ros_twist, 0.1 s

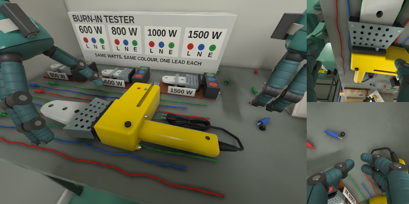R 419 -151 106, 1 0 -100, -91 41 -1, 11, tips 0 -15 145, 12 13 146, -12 13 146. L 320 197 112, 1 -42 -91, 100 4 -1, 126, tips 0 75 145, 12 -74 147, -12 -74 147. Base. Head 14 40. Camera 191 20 249, 75 18 -64, 23 -97 0

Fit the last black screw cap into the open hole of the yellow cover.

right_twist: {linear: {x: 0.024, y: -0.060, z: -0.027}, angular: {x: 0.00, y: 0.00, z: 0.00}}
right_gripper: {position: 0.014}
right_thumb: {thumb_x: 0.000, thumb_y: 0.000, thumb_z: 0.000}
right_index: {index_x: 0.000, index_y: 0.000, index_z: 0.000}
right_middle: {middle_x: 0.000, middle_y: 0.000, middle_z: 0.000}
left_twist: {linear: {x: 0.000, y: 0.000, z: 0.000}, angular: {x: 0.00, y: 0.00, z: 0.00}}
left_gripper: {position: 0.126}
left_thumb: {thumb_x: 0.000, thumb_y: 0.000, thumb_z: 0.000}
left_index: {index_x: 0.000, index_y: 0.000, index_z: 0.000}
left_middle: {middle_x: 0.000, middle_y: 0.000, middle_z: 0.000}
cmd_vel: {linear: {x: 0.000, y: 0.000}, angular: {z: 0.00}}
head: {pan: 0.00, tilt: 0.00}
